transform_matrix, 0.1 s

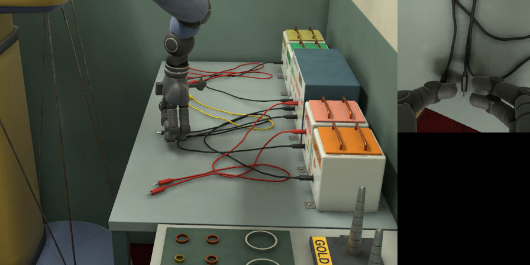R 465 -316 18, -11 6 -99, 36 -93 -9, 19, tips 0 -21 158, 15 20 160, -15 20 160. Base. Camera 605 -1704 682, -4 90 -43, 100 5 0
matrix: 0.926 0.361 -0.108 0.465 0.369 -0.928 0.056 -0.316 -0.079 -0.092 -0.993 0.018; gripper: 0.019; thumb: 0.000 -0.021 0.158; index: 0.015 0.020 0.160; middle: -0.015 0.020 0.160
base: 0.000 0.000 0.000

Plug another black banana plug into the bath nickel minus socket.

matrix: 0.923 0.368 -0.112 0.465 0.377 -0.924 0.072 -0.316 -0.077 -0.109 -0.991 0.003; gripper: 0.020; thumb: 0.000 -0.022 0.159
